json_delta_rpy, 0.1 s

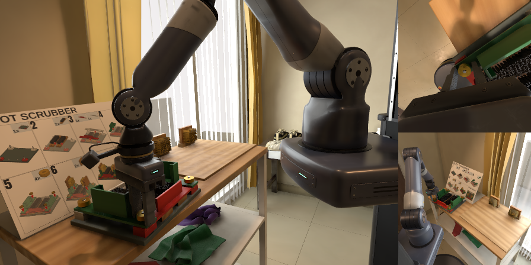R 523 115 52, 1 0 -100, 67 -74 1, 36. Base. Camera 417 587 314, -4 -98 -20, -100 5 -6

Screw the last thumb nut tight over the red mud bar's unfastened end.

{"arm": {"position": {"x": -0.4, "y": 0.0, "z": 0.0}, "rotation": {"roll": -0.2, "pitch": 0.0, "yaw": 12.1}}}
